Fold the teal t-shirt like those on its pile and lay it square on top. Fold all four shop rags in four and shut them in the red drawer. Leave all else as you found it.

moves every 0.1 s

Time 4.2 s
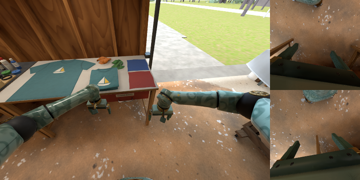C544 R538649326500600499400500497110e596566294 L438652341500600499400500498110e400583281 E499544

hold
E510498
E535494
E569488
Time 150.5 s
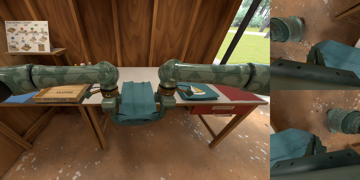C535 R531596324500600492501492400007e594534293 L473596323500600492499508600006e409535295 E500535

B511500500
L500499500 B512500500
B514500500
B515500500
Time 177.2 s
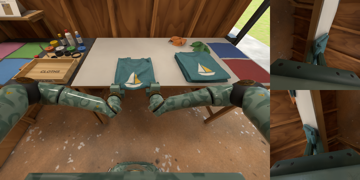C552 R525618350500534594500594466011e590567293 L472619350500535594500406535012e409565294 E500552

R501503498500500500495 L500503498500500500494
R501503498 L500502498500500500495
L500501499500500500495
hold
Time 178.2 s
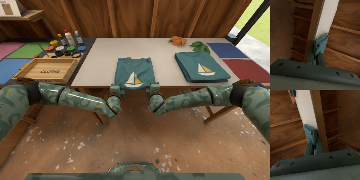C552 R525617351500534594500594466009e590567293 L472618351500534594500406534009e409565294 E500552

R500477508 L500477509
R501477508 L500476509
R500477508 L500477508e498483504
R500478508 L500477508
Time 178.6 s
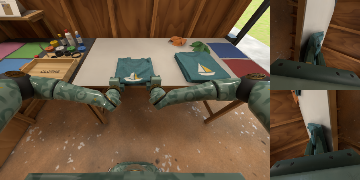C552 R525608354500534594500594466009e591561294 L472608354500534594500406534009e408559295 E500552

R500477508e502484503 L500477509
R500478507e502484503 L500478508
R500486504 L500486504
hold
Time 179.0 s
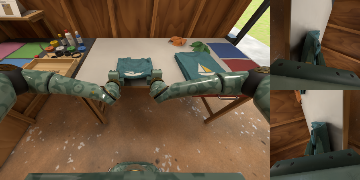C552 R525601357500534594500594466009e592556296 L472601357500535594499406535009e407554296 E500552

R500499500
hold
hold
hold
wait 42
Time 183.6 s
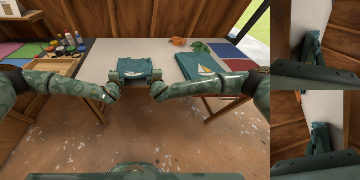C552 R525601357500534594500594466009e592555295 L472601357500535594499406535009e407554296 E500552

R500492506499500500500 L500491507499500501500
R500484514498500500500 L500484514
R500479518498500500500 L500479518498500500500
R500479517498500500500 L500480518497500500500
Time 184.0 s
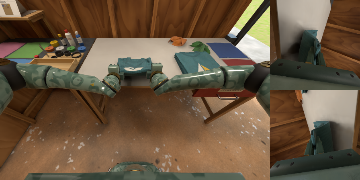C552 R525595363500537593500593463009e592551296 L472595363500537593500407537009e407550297 E500552

R500479517498500500500 L500480518
R500479517498500500500e498481503 L500480517498500500500e502481502
R500479517498500500500 L500480517498500500500
R500479517497500500500 L500479517497500500500
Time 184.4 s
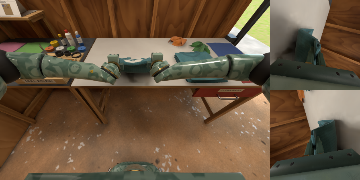C552 R525587370500540592500592460009e591544297 L472587370500540592500408540009e408542298 E500552

R500480517 L500480517
R500479517498500501500 L500480517498500500500
R500479517498500501500 L500480517498500500500
R500479517498500500500 L500479517498500500500
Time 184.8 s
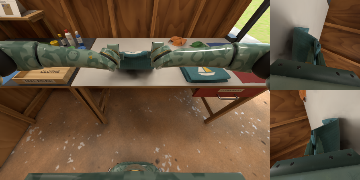C552 R525579378500543590500590457009e589539298 L472579378500543590500410543009e409537298 E500552

R500480516497500500500 L500480517497500500500
R500479517e493484502 L500479518
R500479517498500500500 L500480517498500500500e507485501
R500479516498500500500 L500480516498500500500
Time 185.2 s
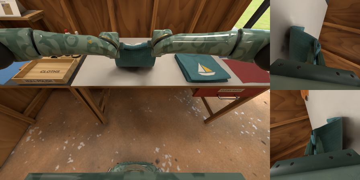C552 R525570385500546589500589454009e586532299 L472571385500546589500411546009e412531299 E500552

R500476512 L500476512
R500473507 L500473508
R500471505 L500471506
R500471504 L500472505
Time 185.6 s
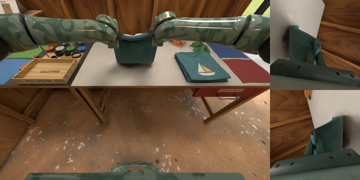C552 R525560389500547588500588453009e584528299 L472560389500547588499412547009e414526299 E500552

R500471505 L500471505
R500471505 L499472505
R500471505 L499471505500500501500
R500472505e495485498 L500472505e507486498
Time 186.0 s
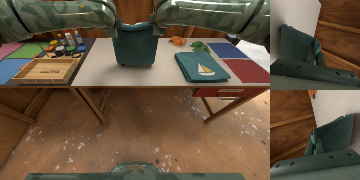C552 R525548391500547588500588453009e583523298 L472549391500547588500412547009e416521298 E500552

R501472505 L500471506e506485497
R501471504 L500472506
R500471504 L500471505
R500471505 L500472505
